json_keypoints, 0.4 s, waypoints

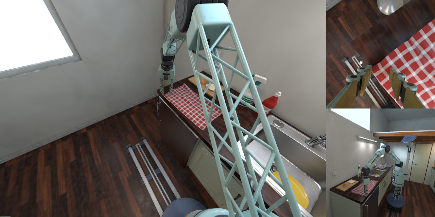R 830 470 212, 0 0 -100, 18 -98 0, 50. Base. Head 19 48. Camera 54 236 907, 63 21 -75, 32 -95 0
{"arm": {"points": [830.3, 470.1, 331.6, 823.8, 504.8, 211.6, 836.3, 435.5, 211.6]}, "base": [0.0, 0.0, 0.000], "head": [0.329, 0.845]}

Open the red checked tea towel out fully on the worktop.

{"arm": {"points": [823.8, 410.9, 372.6, 815.0, 437.3, 252.6, 833.3, 384.8, 252.6]}, "base": [-0.2, -0.2, 0.000]}
